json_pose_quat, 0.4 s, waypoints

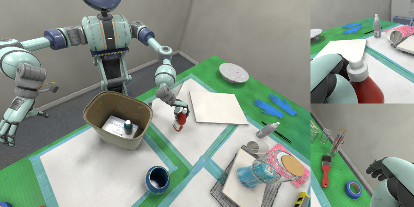R 666 -453 1120, 11 -12 -99, 70 -69 16, 96, tips 15 -25 115, 21 119 116, 4 120 117, -12 120 114. L 773 239 967, 43 4 -90, -2 -100 -5, 41, tips 15 -17 124, 21 -73 125, 3 -73 125, -13 -69 122. Camera 1086 -181 1661, -52 35 -78, 43 89 11
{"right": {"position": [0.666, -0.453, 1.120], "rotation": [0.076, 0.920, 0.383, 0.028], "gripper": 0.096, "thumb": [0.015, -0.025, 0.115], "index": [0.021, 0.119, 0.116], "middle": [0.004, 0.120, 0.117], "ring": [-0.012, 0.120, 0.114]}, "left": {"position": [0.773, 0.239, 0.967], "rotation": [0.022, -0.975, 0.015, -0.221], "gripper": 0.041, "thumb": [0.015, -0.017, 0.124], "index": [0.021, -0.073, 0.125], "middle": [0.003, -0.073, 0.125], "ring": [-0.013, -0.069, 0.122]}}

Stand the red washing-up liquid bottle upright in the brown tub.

{"right": {"position": [0.665, -0.454, 1.120], "rotation": [0.076, 0.920, 0.383, 0.029], "ring": [-0.012, 0.120, 0.113]}, "left": {"position": [0.751, 0.187, 1.104], "rotation": [-0.005, -0.967, 0.116, -0.225], "gripper": 0.026, "thumb": [0.017, -0.039, 0.119], "index": [0.021, -0.061, 0.123], "middle": [0.004, -0.065, 0.123], "ring": [-0.012, -0.065, 0.121]}}
